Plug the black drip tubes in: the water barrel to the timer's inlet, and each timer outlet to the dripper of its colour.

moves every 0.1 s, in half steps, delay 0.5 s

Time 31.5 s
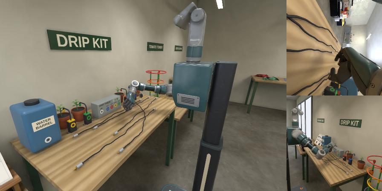C518 R463606479438571466547499412015t517526606i517568608m507544574r490540566l478539559e558582525

R481502410500472500500
R485500432501478502500
R491500455501486502500
R496500470500492500500
R499500482500496500500
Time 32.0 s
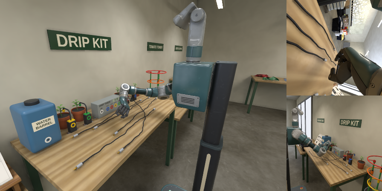C518 R457607451450570449571499430015t517526606i517568608m507544574r490540566l478539559e538583512

R499500490
hold
hold
hold
R499522496
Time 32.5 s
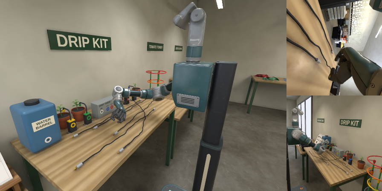C518 R455607439457570443580500439015t517526606i517568608m507544574r490540566l478539559e529582505

R498548494500498500500e499508490
R500564492
R498562494
R501554496
R501544496
R501532498
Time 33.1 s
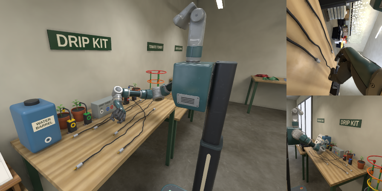C518 R455610439457570443580500439015t517526606i517568608m507544574r490540566l478539559e529583504

R501524498
R501518498
R501514498
R501508498
R501504498
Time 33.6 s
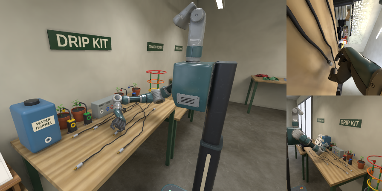C518 R454624438457569442580500440015t517526606i517568608m507544574r490540566l478539559e530587500

hold
hold
R501504496
R500504494
hold
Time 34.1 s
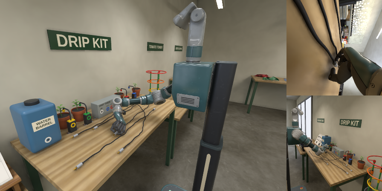C518 R454628438457569442580500440015t517526606i517568608m507544574r490540566l478539559e531588500

hold
Rt501500501
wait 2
R500504494t501504501i500496501
R500506492
Rt501504500i501495500
R501506496t501503500i501495500
hold
Rt501502500i501496500
Rt500502500i500496500
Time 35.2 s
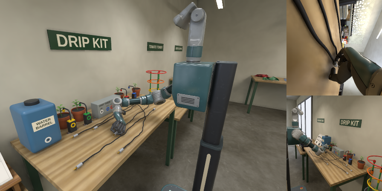C518 R454628437457569442580500440011t517529606i518565608m507544574r490540566l478539559e530588499

Rt500503500i500496500
Rt501500500i500500501
Rt501506497i501493497m500500499r500500498l501500499
Rt503514492i503486492m500500497r500500497l501500497
Rt503519489i504481488
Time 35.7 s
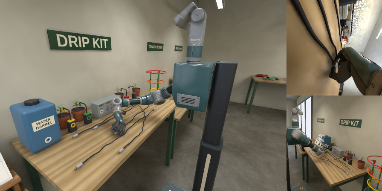C518 R454627437457569442580500440005t517532606i518561607m507544574r490540566l478539559e530588499

Rt502517491m500500497r500500497l501500497
Rt502518490i503480488m500500497r500500497
R500504500m500500497l500500498
R502490499501508502500m500500497r500500497l500500498
R502474499499518502500m500500497l500500498
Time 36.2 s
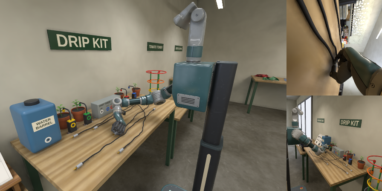C518 R454627436457569442580500440002t518535605i519560607m507544571r490540564l479539557e530588499

R499454498497528505500t502517490i504482488m500500497r500501497l500501498
R496442499498534507500t501513493i503486491m500500497r500501497l500501498e536504532
R488442503496538507500t500508496i502490494m500500497l500501498e531500531
R480448510495538505500i502489494m500501498r500501498
R471454514495538505500t500511494i503487492l500501499
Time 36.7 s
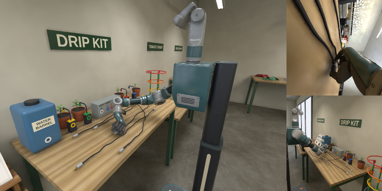C518 R454625437453569445577500436002t518535606i519560608m507544567r490540560l479539554e533589501

R464458518495538505500t500508496i502490494m500501499r500501499
R460466521495536505500r500502499l500501500
R460474521497536505500
R460484521501538504500
R462490519501538502500
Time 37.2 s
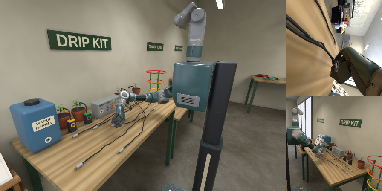C518 R449612440435565461552501415003t518534606i519559608m507545563r490542556l478541551e540589507

R462494519501538502500t500509496
R461496517501538502500t500508496
R461498517501538502500t500509496
R459498518500538500500t501511495i503488492
R458498520499538496500t501513494i503486491
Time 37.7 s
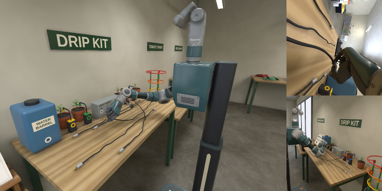C518 R439606447423562483522500402003t518534606i518559608m507545562r490543555l478542551e541589508

R455498523500538492500t502515492i503484489
R453498524497536488500t503516491i502483488
R453498524497536488500t504518490i504481487
R453500524497536488500t503518490i504482487
R455502523497536488500t503519490i505480487
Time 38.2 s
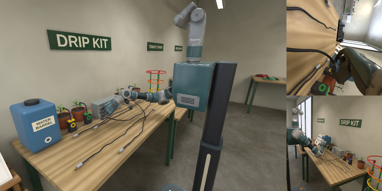C518 R428605453423563509488500401002t517535605i521559608m507545562r490543555l478542551e539591504

R462502519497528490500
R473502514498522492500
R484500509498514494500
R490500503499508496500
R494500502502504499500
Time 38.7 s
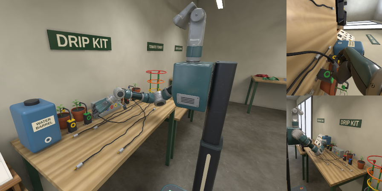C518 R416606461436571529458499409002t517535605i518558607m507545562r490543555l478542551e530589496

hold
hold
hold
R501500498
hold
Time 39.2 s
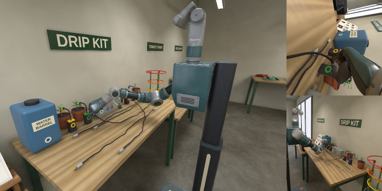C518 R412606464443574535447500415002t517535605i518558608m507545562r490543555l478542551e525587493

hold
hold
hold
hold
hold
hold
Ri505481486
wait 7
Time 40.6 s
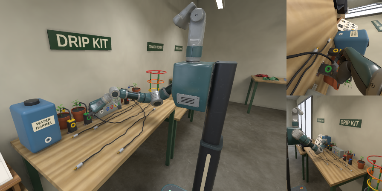C518 R411606464443574536447500415002t517535605i518558607m507545562r490543555l478542551e525587492

hold
hold
hold
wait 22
R498514501497502497500
R495530504496502495500
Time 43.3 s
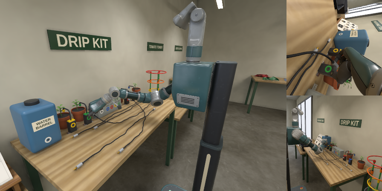C518 R411606464443574536447500415002t516535605i518558607m507545562r490543555l478542551e525587492

R491542507496500493500
R491542505496500493500
R493532504496500495500
R497520503497500497500
R500510500
hold
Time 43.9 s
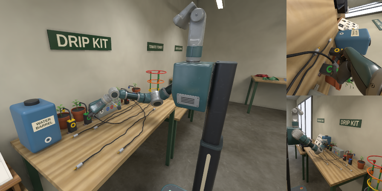C518 R411611465445576535447500415002t516535606i518558607m507545562r490543555l478542551e525587492

hold
hold
hold
R498502501499498496500
R497508503498496492500
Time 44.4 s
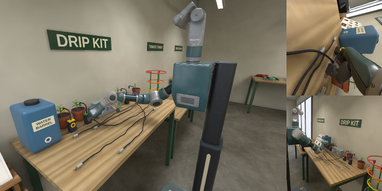C518 R409617466448579533447500415002t516535606i518558607m507545562r490543555l478542551e524587490

R495510505495496491500
R495508504495496491500
R493502504
R492500502
R493500504499500498500
R493498504e489484505
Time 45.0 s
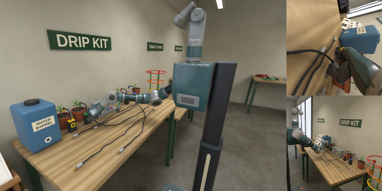C518 R409619466450581531448501414002t516535606i518558607m507545562r490543555l478542551e522585490

R497494503e491484511
R498492501501500502500e496486514
R500488500502500506500t505519491i505481486
R499488502504500507500
R499490504504500507500
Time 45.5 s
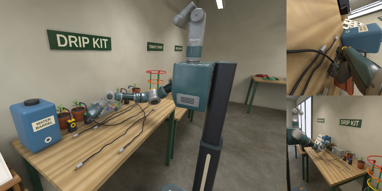C518 R407620468453584528450501414002t516535606i518558607m507545562r490543555l478542551e519582490

R497492505504500505500
hold
hold
R498494507504502505500
R496492507505502509500
